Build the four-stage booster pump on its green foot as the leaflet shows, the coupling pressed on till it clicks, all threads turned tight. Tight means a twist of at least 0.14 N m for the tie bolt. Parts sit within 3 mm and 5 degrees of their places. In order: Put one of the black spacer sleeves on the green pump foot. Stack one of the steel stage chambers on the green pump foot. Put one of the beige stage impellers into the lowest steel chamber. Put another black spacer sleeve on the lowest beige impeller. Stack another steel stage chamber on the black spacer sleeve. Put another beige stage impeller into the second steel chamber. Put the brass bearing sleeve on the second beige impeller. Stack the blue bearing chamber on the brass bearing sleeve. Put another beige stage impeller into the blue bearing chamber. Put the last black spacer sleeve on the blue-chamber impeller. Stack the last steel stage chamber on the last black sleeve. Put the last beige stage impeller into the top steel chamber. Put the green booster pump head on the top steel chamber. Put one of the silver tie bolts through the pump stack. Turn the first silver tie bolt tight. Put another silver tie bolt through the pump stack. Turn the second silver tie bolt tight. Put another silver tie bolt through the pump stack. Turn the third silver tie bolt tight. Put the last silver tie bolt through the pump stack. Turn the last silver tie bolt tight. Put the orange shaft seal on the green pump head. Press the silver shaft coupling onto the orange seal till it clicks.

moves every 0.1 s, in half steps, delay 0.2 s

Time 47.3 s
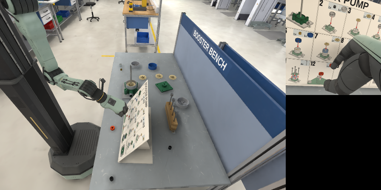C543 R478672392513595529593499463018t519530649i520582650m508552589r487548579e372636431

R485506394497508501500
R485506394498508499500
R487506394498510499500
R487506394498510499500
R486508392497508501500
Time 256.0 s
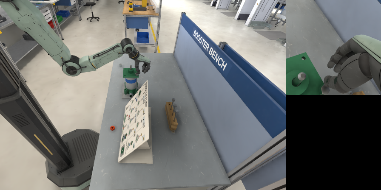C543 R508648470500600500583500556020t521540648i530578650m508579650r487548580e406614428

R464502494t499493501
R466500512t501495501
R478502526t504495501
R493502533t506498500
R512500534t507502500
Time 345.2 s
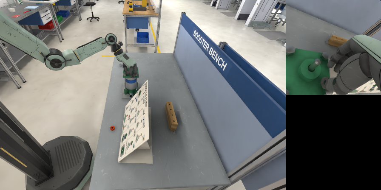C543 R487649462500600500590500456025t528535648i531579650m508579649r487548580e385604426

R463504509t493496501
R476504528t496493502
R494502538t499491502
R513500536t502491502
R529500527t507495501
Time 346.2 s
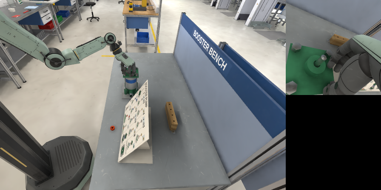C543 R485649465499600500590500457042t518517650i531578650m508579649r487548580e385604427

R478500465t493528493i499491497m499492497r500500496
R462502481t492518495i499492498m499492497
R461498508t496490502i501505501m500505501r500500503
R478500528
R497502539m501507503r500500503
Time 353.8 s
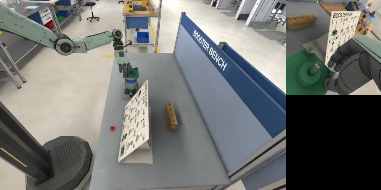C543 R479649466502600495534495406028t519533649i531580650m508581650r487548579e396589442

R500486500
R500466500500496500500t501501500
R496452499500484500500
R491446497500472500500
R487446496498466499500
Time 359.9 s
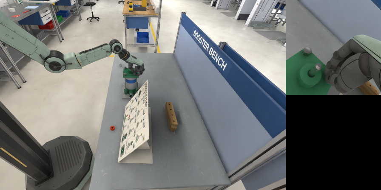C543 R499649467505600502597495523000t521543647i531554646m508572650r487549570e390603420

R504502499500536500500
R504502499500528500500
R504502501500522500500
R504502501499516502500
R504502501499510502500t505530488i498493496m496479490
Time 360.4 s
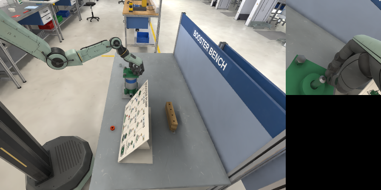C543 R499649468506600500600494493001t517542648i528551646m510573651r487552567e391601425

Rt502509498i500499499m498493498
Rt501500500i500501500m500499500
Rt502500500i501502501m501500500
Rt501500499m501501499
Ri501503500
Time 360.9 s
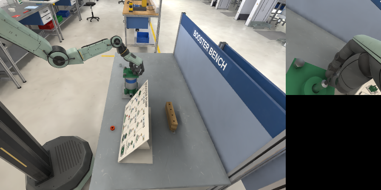C543 R500649468505600499598494484003t515540648i528550645m510574652r487552567e392600427

Rt502498499i501506500m500503499
Rt503495500i504519504m499505499r500498504
Rt504491501i503527504m498507498r500497507
Rt504491502i503530505m498503499r500497508
Rt502496501i500522502m499500500r500499507
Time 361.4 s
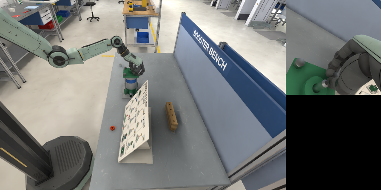C543 R499649468505600499598495483009t517537647i528553644m511577651r487551568e392600427

Ri500506502m499498500r500500505
Ri500498501r500500504
Rt500499501i500495501
Rt500499501m500499500
Rt500499501
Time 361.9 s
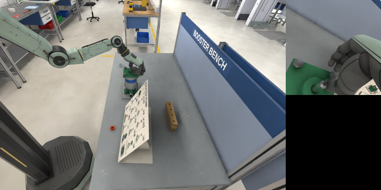C543 R500649468505600499598495483031t520531648i531582650m508580650r487548578e392600427

hold
hold
R498490499
R498472499t500501500i500499500
R500440494t500503500
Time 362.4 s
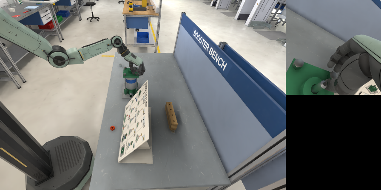C543 R500649468505600499598495483028t520532649i531579650m508579650r487548580e392600427

R496412486500498500500
R490418486500486500500
R487444496500474500500
R485472506500466500500
R485490512500464500500
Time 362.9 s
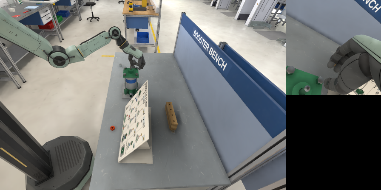C543 R499633466506600500599494488026t520534649i531578650m508579650r487548580e392600425

R485500514499462502500
R485500514499462502500
R487498515502464501500
R485500514502464501500
R485502512500464500500
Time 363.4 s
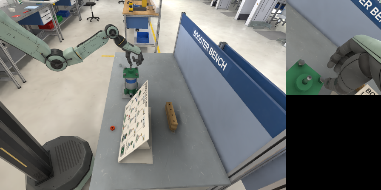C543 R494629469505600501597495522025t520534649i531578650m508579650r487548580e390603421

R485502512500464500500
R485502514502464501500
R485502514502464501500
R485504514500464500500
R487506515500464500500
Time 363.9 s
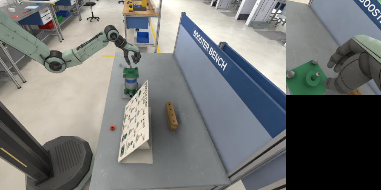C543 R490629472505600503584495554025t520534649i531578650m508579650r487548580e391603419

R487506515502464501500
R485506514502464501500
R485508512499464502500
R487510513499464502500
R485510514502464501500
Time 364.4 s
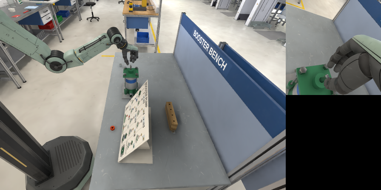C543 R486631476504600504560494579025t520534649i531578650m508579650r487548580e393602417

R485510514502464501500
R485512514500464500500
R487514515500464500500
R487514515500464500500
R485514514500464500500
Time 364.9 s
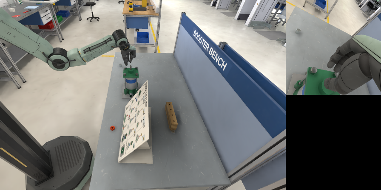C543 R482634480502600505530495595025t520534649i531578650m508579650r487548580e398598418

R485514514499464502500
R485514514499464502500
R487514515502464501500
R487514515502464501500
R487526513500472500500
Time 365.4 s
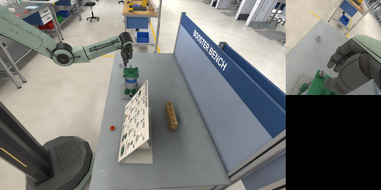C543 R478638484500600505495495600025t520534649i531578650m508579650r487548580e405592421

R491542508500482500500
R495544503500490500500
R499530502
R500518500
hold
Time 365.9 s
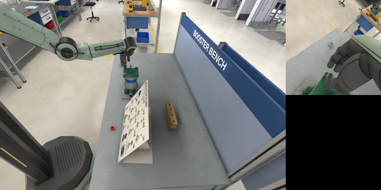C543 R475646487499600505472494596025t520534649i531578650m508579650r487548580e409586424

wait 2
R500502500t500502500i500499500
R498504499t500503500i500497500m500498500
R498504499t500506500i500494500m500495500
Rt500507500i500494500m500495500
Rt500507499i500494499m500495500
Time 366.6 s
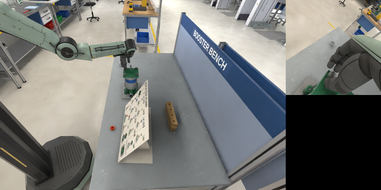C543 R475649486499600505472494596024t520535649i531577650m508578650r487548580e409586424

Rt500507499i500493499m500495500
R500504500t500502499i500494500m500500499
Rm500501499
Ri500495500
Rt500509498i499497499m500495499
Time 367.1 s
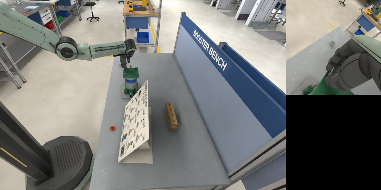C543 R475649486499600505472495596011t520540649i531567650m508573650r487548580e409586424

Rt502526491i497489495m499487495r500501497
Rt505541481i496483491m498480491r500500496
Rt506544477i496481490m498478489
R501502504500502500500i497488494m499476488r500500497
R500502506499514502500t506540479i497492496r500500497
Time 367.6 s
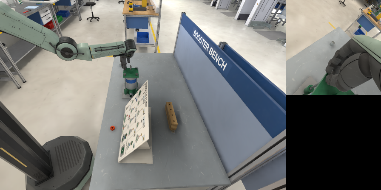C543 R475649486499600505472495596003t520544648i529559647m508574650r487549577e409586424

R497502508499528502500t505540479r500500497
R496502505500534500500t504541479r500501497
R498502506501534498500r500501497
R499502508500532500500i499496498m494474487r500501497
R499502508500532500500
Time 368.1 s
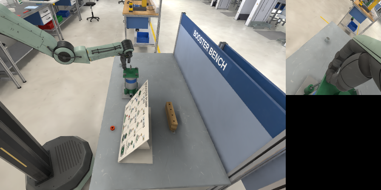C543 R475649486499600505489495599000t519545648i527551644m513575650r487549573e404592422

R501502509500528500500t509541479i499495497r500501497
R504500508500522500500
R506500508500516500500
R508500507501512498500t510532487m501479491r500501499
R508500507501508498500t504512496i501498499m501493497r500500501
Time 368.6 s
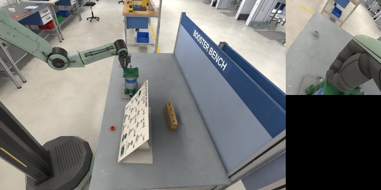C543 R474649486500600505513495599000t514545648i525551644m506576650r487550569e396600420

Rt501500500i500501500m500500501
Rm499501500
Rt502501500i500503501
Rt502502499m500502499
Rt503499500i499511504m501503500r500499502
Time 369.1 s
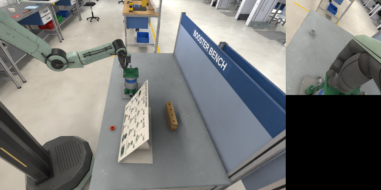C543 R474649487501600505520495598003t513541648i525549642m506576651r487551569e394601420

Rt504494500i500521506m501506500r500498504
Rt505493500i501529507m502506499r500499506
Rt504495500i505537508m502504499r500499507
Rt503498501i506539509m502500500r500500506
Ri509533506m501498500r500500504
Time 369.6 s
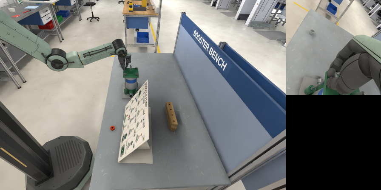C543 R474648487501600505520495598014t516536648i526555642m506582650r487549572e394601420

Ri502500501m500497500r500500503
Ri499488500m500497500
Rm500497500
Rt500501499i499493499
hold
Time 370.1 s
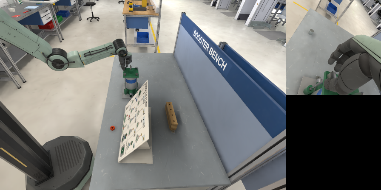C543 R475649487501600505520495598034t520533649i533589651m508581650r487549579e394600420

R500500500
R500484500
R503462499i500499500
R511432498500502500500t500501500m500499500
R516416495500506500500t501507499i499497500m500496499r500500498
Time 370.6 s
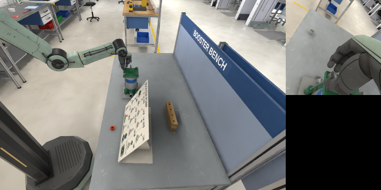C543 R475648487501600505520495598026t519534648i531579650m508579650r487549580e394601420

R514428490500516500500t500499500i499500500m500499500r500499500
R508456488499528502500t500499500i500501500m500501500r500500501
R502482488500534500500t499497501r500500501
R498498489500536500500
R494506487500536500500
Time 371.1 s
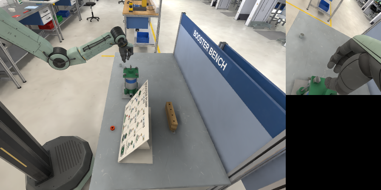C543 R478630485501600505532495595023t520535648i530578650m508577649r487548580e396599420

R496506488500534500500
R496508488498534499500
R498506489498536499500
R496506488500536500500
R496506488500534500500
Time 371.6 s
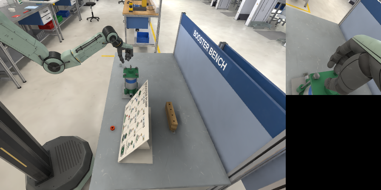C543 R477631482503600504562495578025t519534649i531578650m508578650r487548580e387605419

R496506488498534499500
R496504488498534499500
R496506488500534500500
R495508490500536500500
R498506489498536499500
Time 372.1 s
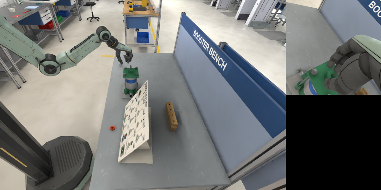C543 R476632478504600503584495553025t519534649i531578650m508578650r487548580e380609419

R496506488498534499500
R496506488500534500500
R495506490500536500500
R498506489498536499500
R499506489498534499500
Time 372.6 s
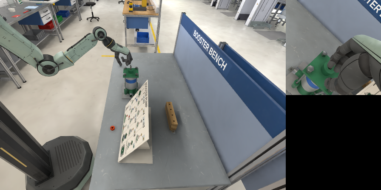C543 R475634475505600502597495522025t519534649i531578650m508578650r487548580e376610420

R501506490500534500500
R501506490500536500500
R502508488497536501500
R504508489497534501500
R506508489500534500500
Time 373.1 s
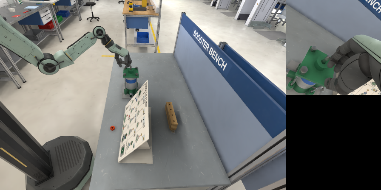C543 R475636472506600500599494488025t519534649i531578650m508578650r487548580e376610423

R506508489500536500500
R508510490500536500500
R510508491498534499500
R508510490497534501500
R508512490500534500500
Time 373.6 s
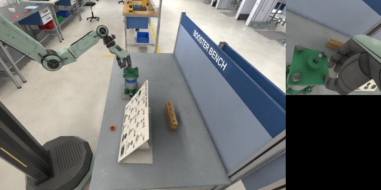C543 R477638469505600498589495455025t519534649i531578650m508578650r487548580e379606428

R505528491500524500500
R504542495500514500500
R501540498500508500500
R500526500
R500514500
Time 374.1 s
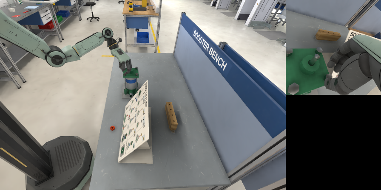C543 R478645466504600497575495434025t519534649i531578650m508578650r487548580e384603432

hold
hold
R500502500500496500500t500501500i500499500m500499500
R499502502500492500500t501505499m500498500
Rt502519495i499492498m500492497r500500497
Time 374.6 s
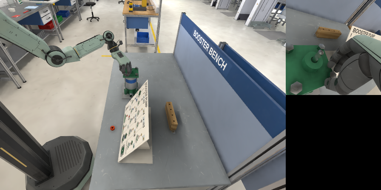C543 R479649466504600497574495433025t519534649i531578650m508578650r487548580e384603432

Rt504534487i498485495m499485493r500500496
Rt505540481i497480493m499481491
R503500497500502500500r500500496
R504500495500512500500m499480491
R504500495500524500500t505536482m499479491r500500497
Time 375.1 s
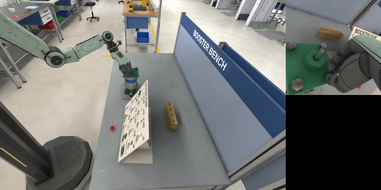C543 R478649467504600497577495436006t520545646i529566646m508574648r487548576e383603431

R504500495500530500500r500501497
R504500493500532500500r500501497
R504500493500532500500
R503500492497532501500t507537481i499493497m497478489r500501497
R503500492497532501500
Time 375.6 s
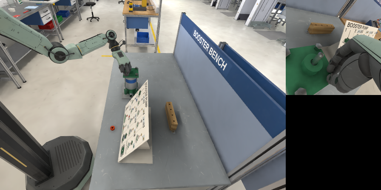C543 R478649467503600496560495420006t518545647i529564646m510575649r487549571e387599436

R503500491500530500500
R501500490500526500500t509537481i499497499m499476489r500501498
R499500489500524500500i500502501m499476488
R499502489500518500500t510538481i500503502
R499502489499514502500t508529487m498481491
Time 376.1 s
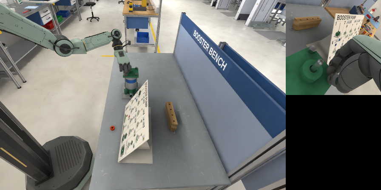C543 R479649467503600495539494408003t516545647i528557643m509576649r487551568e394591442

Rt503511497i500501501m501493498
Rt501500500i500501500m502500500r500500501
Rt500499500m501500500
Ri500503500m500501499
Rt500501499i501504501m500501500
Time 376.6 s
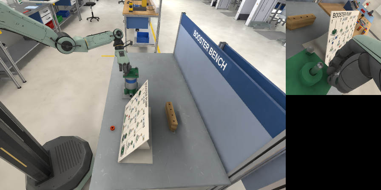C543 R479649466502600495532494405005t516542647i528556642m509576650r487551567e397587443

R497502495t501500499i501507502m500504500
Rt502495500i502516506m500505501r500499503
Rt503493500i503524508m499503500r500499506
Rt503493501i503530509m499500500r500499506
Rt502497501i502515504m499498500r500499507
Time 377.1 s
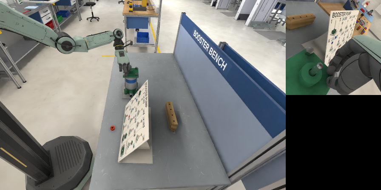C543 R479649466502600495531494405014t517538647i529562644m509581650r487551570e397587443

Ri500501501r500499506
Rt501499502i500494500
Rr500499502
Ri500498500
R502500501t502497501
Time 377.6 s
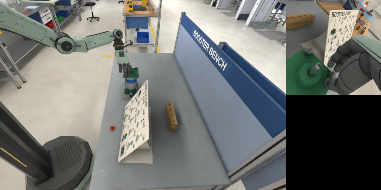C543 R479649465502600495531495405026t519535648i531580650m508579650r487549579e397587443

R500486500500498500500
R500466500500494500500m500499500
R494450498500484500500t500500499r500500501
R489446496500474500500t499501499
R487448496500468500500
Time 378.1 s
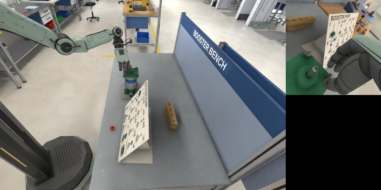C543 R479644466502600495535495406027t521532650i531578650m508579650r487548579e396589442

R491452497500464500500t499501500
R499464497500462500500
R506478500498464499500
R513492500498464499500
R520502503500464500500
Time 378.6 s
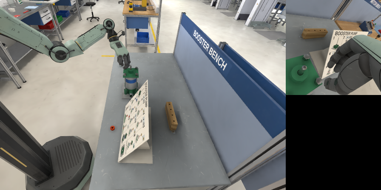C543 R477631465503600496563495422026t520534649i531578650m508578650r487548580e388598437

R525508502500464500500
R527510503500464500500
R527514503502464501500
R527514503503464499500
R527512503501464498500
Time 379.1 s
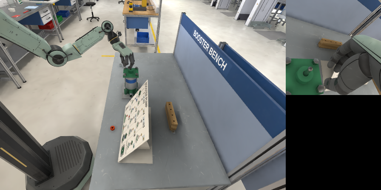C543 R483633466504600497586495448025t520534649i531578650m508578650r487548580e386601432

R527512503501462498500
R527514503502462501500
R527514503502464501500
R527514501501464498500
R527514503501464498500
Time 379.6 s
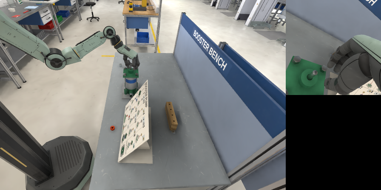C543 R491636467504600499598495482025t520534649i531578650m508578650r487548580e386603426

R527514503503464499500
R527514503502464501500
R521528501500472500500
R515542501501482498500
R506542502503492499500
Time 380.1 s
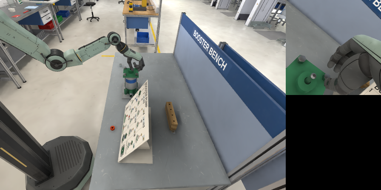C543 R498640468505600500599495515025t520534649i531579650m508578650r487548580e390603422

R500532500
R498518499
R498508499500500500500
hold
R500500500
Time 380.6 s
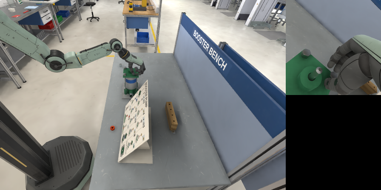C543 R499649468505600501598495521025t520534649i531578650m508578650r487548580e390603420

Rt500501500i500499500m500499500
R500502500500496500500t500503499i500498499r500500499
R500502500500494500500t501509498i499495499m500496499r500500498
R501504498500494500500t502521493i499490497m499491496r500500496
Rt504533487i498484495m499484493
Rt505539481i498482493m499482491r500500496
R504498501501502498500t504535483i498488495r500500497
